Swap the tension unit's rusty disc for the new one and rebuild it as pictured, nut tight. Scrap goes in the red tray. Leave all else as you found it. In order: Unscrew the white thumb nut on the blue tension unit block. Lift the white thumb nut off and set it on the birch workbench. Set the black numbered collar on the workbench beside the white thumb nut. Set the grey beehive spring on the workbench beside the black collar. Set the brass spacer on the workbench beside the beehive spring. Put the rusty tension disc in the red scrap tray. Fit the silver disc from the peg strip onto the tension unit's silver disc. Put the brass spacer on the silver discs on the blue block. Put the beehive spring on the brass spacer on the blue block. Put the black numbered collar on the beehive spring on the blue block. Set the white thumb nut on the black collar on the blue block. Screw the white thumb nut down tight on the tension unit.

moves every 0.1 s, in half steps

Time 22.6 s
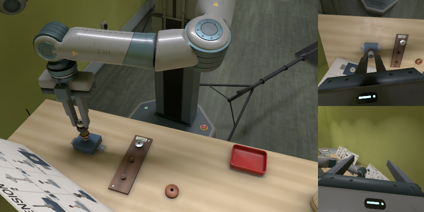C544 R414520423532507405405501468128e361592499 L442643381501600500600499496024e527579382

L503494500498366501500e497526512
L503494500498366501500
L503494500498364501500
L503494500498364501500
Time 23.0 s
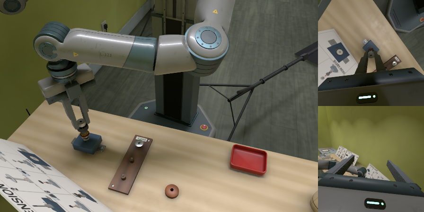C544 R414520423532507405405501468128e361592499 L442643381500600500574500567024e526584384

L503494500498372501500e494528515
L503494500498408501500
hold
hold
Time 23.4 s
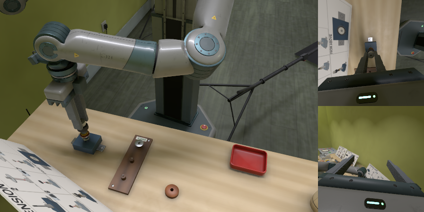C544 R414520423532507405405501468128e361592499 L442643381501600500525500597024e526588386

hold
hold
L503494500498500501515
L503494500498500501509
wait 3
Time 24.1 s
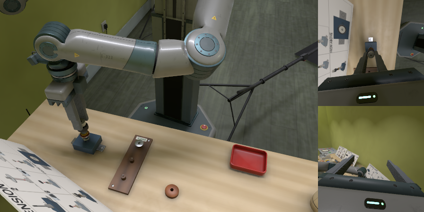C544 R414520423532507405405501468128e361592499 L442642381500600500523500597032e526588386

hold
L504500502500506500500
L502500503500544500500
L502498503500586500500
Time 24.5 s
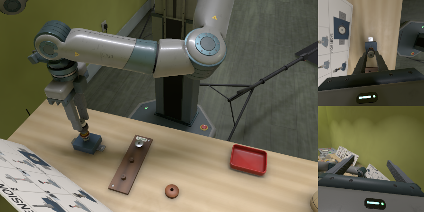C544 R414520423532507405405501468128e361593499 L442642381500600500529500596032e526588386

L501498502500618500500
L503498500502630499500
L503498500502634499500e503464485
L504498499500636500500
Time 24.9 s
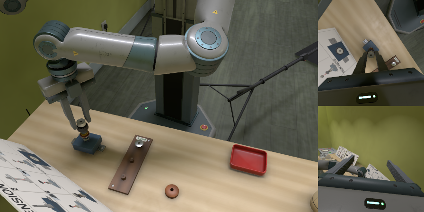C544 R414520423532507405405501468128e361593499 L442642381500600500584500554033e526583383

L504498502500636500500
L503498500500634500500
L502498503500634500500e496468488
L503498500500634500500
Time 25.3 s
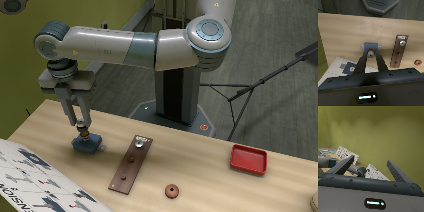C544 R414520423532507405405501468128e361593499 L442642381500600500598500479033e527578381

L504498502500634500500
L503498500500634500500
L503498500500634500500
L503498500500636500500
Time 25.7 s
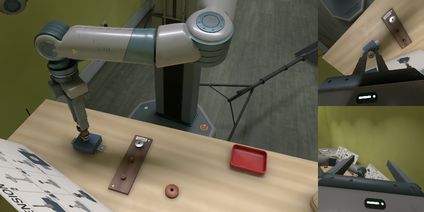C544 R414520423532507405405501468128e361593499 L442642381500600500555500416033e527574379

L503498500500636500500e492472493
L503500500499636498500
L503498500500634500500
L502498503500634500500
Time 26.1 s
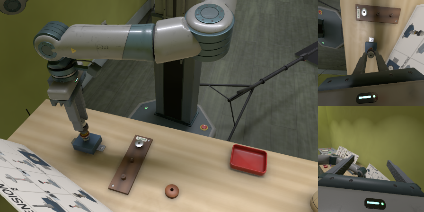C544 R414520423532507405405501468128e361593499 L442642381500600500479500402033e527569378

L503498500500634500500
L503496500500636500500
L503498500500636500500e495478496
L502498503500636500500
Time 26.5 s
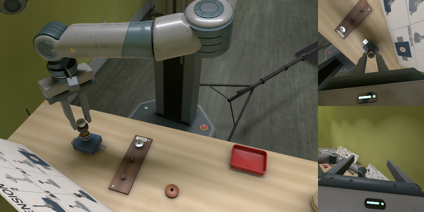C544 R414520423532507405405501468128e361593499 L442642381500600500416500445033e527567378

L501498502500634500500
L501498502500634500500
L503498500500634500500
L503498500500636500500
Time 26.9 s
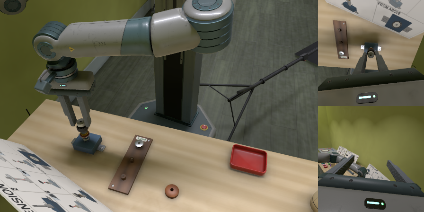C544 R414520423532507405405501468128e361593499 L442642381501600500402500520033e526564377

L504498502500636500500e496484498
L503498500500634500500
L503498500501634502500
L503498500501628502500
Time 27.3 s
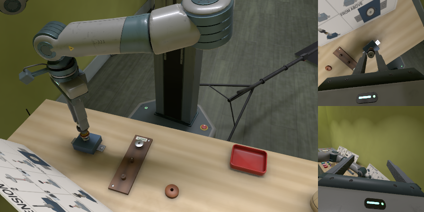C544 R414520423532507405405501468128e361593499 L442642381501600500445500583033e526561377

L503498500500592500500
L504498502500550500500
hold
L501498502500504500467
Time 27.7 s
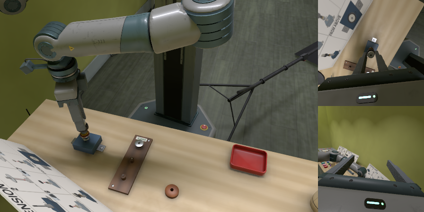C544 R414520423532507405405501468128e361593499 L442642381500600500482500598032e526560377

hold
hold
hold
L503498500500492500500
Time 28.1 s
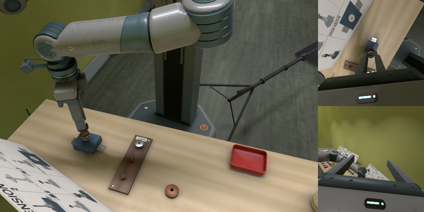C544 R414520423532507405405500468128e361593499 L442642381500600500483500598023e526560377

L503498500500456500500e496500501
L503498500498414501500
L503498500498382501500
L503498500498368501500
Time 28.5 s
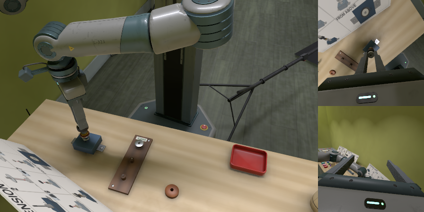C544 R414520423532507405405501468128e361593499 L442642381501600500439500580023e526561377

L503498500498366501500e500514503
L503498500498364501500
L503496500498366501500
L503496500498364501500
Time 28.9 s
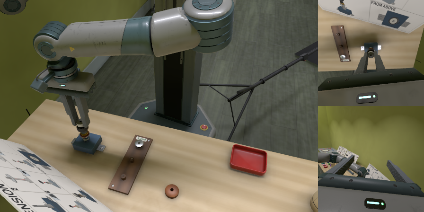C544 R414520423532507405405501468128e361592499 L442642381500600500401500514023e526563377

L503496500500366500500e498514504
L503496500500364500500
L503496500500366500500
L503496500498364501500
